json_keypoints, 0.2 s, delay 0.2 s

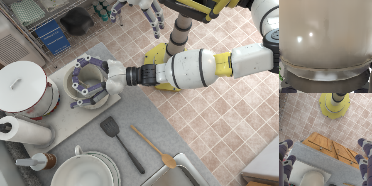R 448 -129 228, 0 0 -100, -12 99 0, 202, tips 29 -117 235, 29 116 235, -29 116 235, -29 -116 235. L 844 -219 214, 51 -85 -9, 86 51 2, 193, tips 29 113 234, 29 -106 225, -29 -13 210, -29 14 210. Camera 985 198 999, -28 -16 -95, -50 86 0
{"right": {"points": [448.4, -128.9, 348.2, 461.4, -238.8, 228.0, 435.5, -18.6, 228.3], "thumb": [29.5, -116.6, 234.7], "index": [29.5, 116.4, 234.7], "middle": [-29.5, 116.4, 234.7], "ring": [-29.5, -116.4, 234.7]}, "left": {"points": [782.3, -116.8, 225.7, 935.1, -164.9, 216.6, 752.2, -273.8, 212.2], "thumb": [29.1, 113.0, 233.7], "index": [29.5, -105.6, 224.9], "middle": [-29.5, -13.2, 210.1], "ring": [-29.5, 13.9, 209.8]}}

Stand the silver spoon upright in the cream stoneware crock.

{"right": {"points": [448.7, -129.3, 348.0, 461.6, -239.2, 227.8, 435.8, -19.0, 228.2]}, "left": {"points": [782.0, -117.4, 201.6, 938.6, -163.1, 191.7, 748.3, -276.9, 190.9], "thumb": [30.5, 117.5, 233.7], "index": [29.5, -111.6, 225.0], "middle": [-29.5, -9.9, 208.0], "ring": [-29.5, 10.7, 208.1]}}
